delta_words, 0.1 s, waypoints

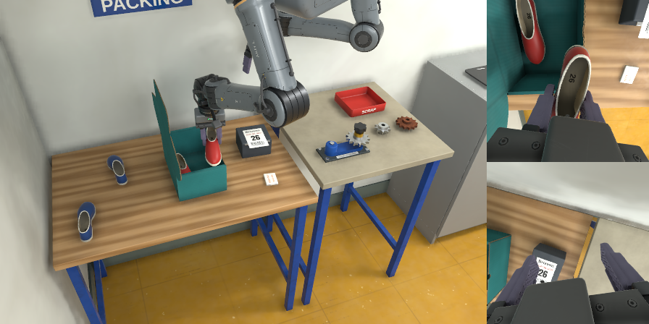R 50 794 1505, -14 98 10, 71 3 70, 94. L -104 872 1129, 1 100 5, 99 -2 13, 40. Base. Camera 1083, 0 65 76, 100 0 0

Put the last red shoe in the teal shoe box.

R up 1 tipaway 0 L left 50 down 19 away 85 tipnear 3 ccw 13 tipleft 3 close 5 B500500500
